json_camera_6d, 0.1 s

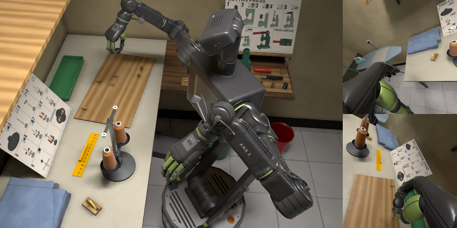R -261 -312 1597, -3 64 77, -69 54 -48, 22, tips 15 28 124, 24 64 125, 6 66 125, -10 43 56, -22 41 51. L 31 154 1012, -2 65 76, 89 -33 31, 96, tips 15 12 123, 21 -106 124, 4 -106 125, -13 -107 122, -28 -104 102. Base. Camera 1311, 2 -66 -75
{"right": {"position": [-0.261, -0.312, 1.597], "rotation": [0.726, 0.543, -0.422, -0.687, 0.542, -0.483], "gripper": 0.022, "thumb": [0.015, 0.028, 0.124], "index": [0.024, 0.064, 0.125], "middle": [0.006, 0.066, 0.125], "ring": [-0.010, 0.043, 0.056], "little": [-0.022, 0.041, 0.051]}, "left": {"position": [0.031, 0.154, 1.012], "rotation": [-0.451, -0.682, 0.575, 0.892, -0.330, 0.308], "gripper": 0.096, "thumb": [0.015, 0.012, 0.123], "index": [0.021, -0.106, 0.124], "middle": [0.004, -0.106, 0.125], "ring": [-0.013, -0.107, 0.122], "little": [-0.028, -0.104, 0.102]}, "base": [0.000, 0.000, 0.000]}

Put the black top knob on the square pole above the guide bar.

{"right": {"position": [-0.250, -0.302, 1.544], "rotation": [0.824, 0.447, -0.347, -0.565, 0.615, -0.550], "gripper": 0.007, "thumb": [0.016, 0.039, 0.121], "index": [0.023, 0.059, 0.124], "middle": [0.006, 0.061, 0.123], "ring": [-0.010, 0.042, 0.056], "little": [-0.021, 0.041, 0.052]}, "left": {"position": [0.031, 0.155, 1.012], "rotation": [-0.451, -0.682, 0.575, 0.892, -0.331, 0.308], "gripper": 0.096, "thumb": [0.015, 0.012, 0.123], "index": [0.021, -0.106, 0.124], "middle": [0.004, -0.106, 0.125], "ring": [-0.013, -0.107, 0.122], "little": [-0.028, -0.104, 0.102]}, "base": [0.000, 0.000, 0.000]}
